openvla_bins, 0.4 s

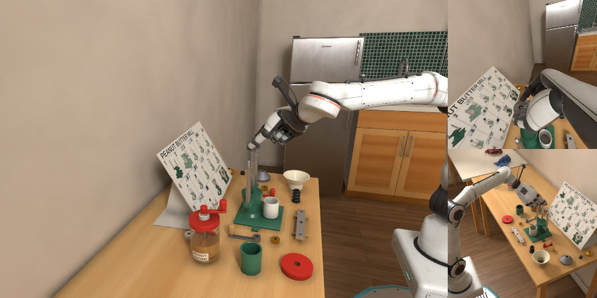R 100 -24 909, -66 61 44, 29 -33 90, 23, tips 21 36 177, 21 96 178, 10 64 89, -14 61 79, -31 60 72. Base. Camera 568, -1 -94 -34

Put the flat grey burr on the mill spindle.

128 156 138 128 128 128 15 128 128 128 128 128 128 128 128 128 128 128 128 128 128 128 128 128 128
